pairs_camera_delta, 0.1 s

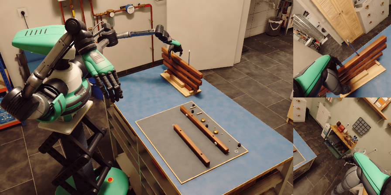R -129 -28 909, 4 81 59, 70 40 -60, 96, tips 15 -12 123, 21 106 124, 4 106 125, -13 107 122, -28 104 102. L 192 -279 1827, 6 81 58, -90 29 -31, 44, tips 15 -5 124, 15 -86 125, 6 -44 75, -10 -40 66, -21 -39 60. Base. Camera 1096, -5 -81 -58

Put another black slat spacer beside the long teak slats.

R: position x=+1 y=+0 z=+0 | L: position x=-9 y=+34 z=-28 rotation rx=-2.4 ry=+1.6 rz=+0.0 grip=-17 thumb thumb_x=+0 thumb_y=-12 thumb_z=+0 index index_x=+0 index_y=+13 index_z=+0 middle middle_x=+0 middle_y=+0 middle_z=+0 little little_x=+0 little_y=+0 little_z=+0
